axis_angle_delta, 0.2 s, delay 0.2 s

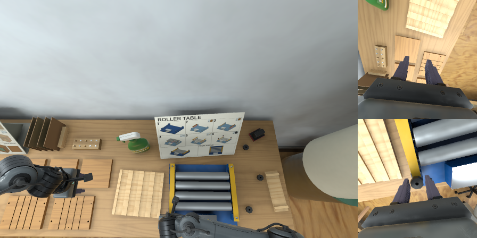R 82 35 92, 0 0 -100, -6 -100 0, 40. L 229 391 262, 0 1 -100, -100 0 0, 43. Base. Head 0 69. Camera 216 0 1011, 36 0 -93, 0 -100 0

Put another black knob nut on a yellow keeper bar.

right position: 0.0 0.0 0.4; rotation: -1.00 0.03 0.08 0.2; gripper: 4.2
left position: 0.0 0.0 0.0
